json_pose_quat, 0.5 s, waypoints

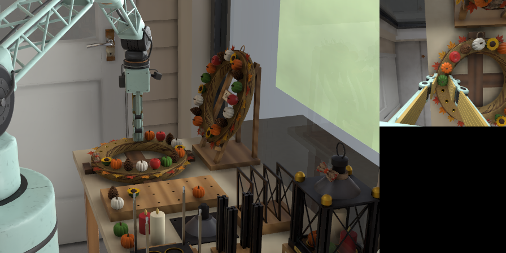R 922 -524 66, 0 0 -100, -98 18 0, 34. Base. Camera -1123 -54 858, 89 -29 -35, -31 -95 1
{"arm": {"position": [0.922, -0.524, 0.066], "rotation": [0.001, -0.640, 0.768, 0.002], "gripper": 0.034}, "base": [0.000, 0.000, 0.000]}

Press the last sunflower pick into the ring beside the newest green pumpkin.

{"arm": {"position": [0.921, -0.524, 0.062], "rotation": [-0.003, -0.639, 0.770, 0.004], "gripper": 0.049}}
